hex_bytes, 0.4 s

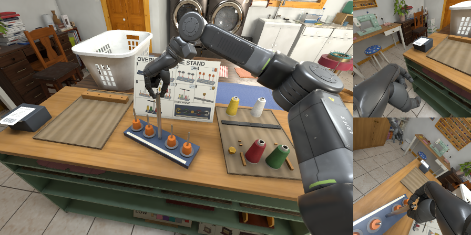R -55 282 441, 0 100 0, -100 0 -3, 3, tips 10 33 125, 19 57 126, 7 44 72, -10 41 64, -22 40 58. L -523 405 169, 29 88 37, 79 0 -62, 26, tips 15 -19 124, 15 -75 126, 7 -43 74, -10 -41 66, -21 -39 60. Base. Head -22 36. Camera 1337, 2 66 75, 100 -3 0

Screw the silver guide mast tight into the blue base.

800800800800800800F318087798177DC89181D800800800800800800800800800800800800800800800B9A800800800800800800800800800800800800800800800800800800800800
